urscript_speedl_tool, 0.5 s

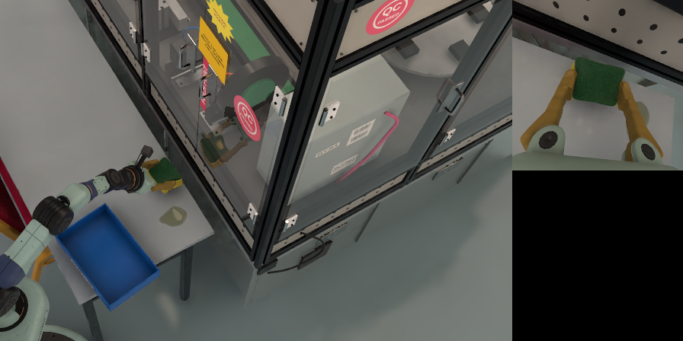R -70 1899 955, 56 69 46, 63 0 -78, 66. Camera 1963, 9 88 46, 99 -10 0

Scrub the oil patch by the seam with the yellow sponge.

speedl(in_tool([-0.040, 0.076, -0.034, -0.19, 0.00, 0.18]), a=5)
rq_move(92)
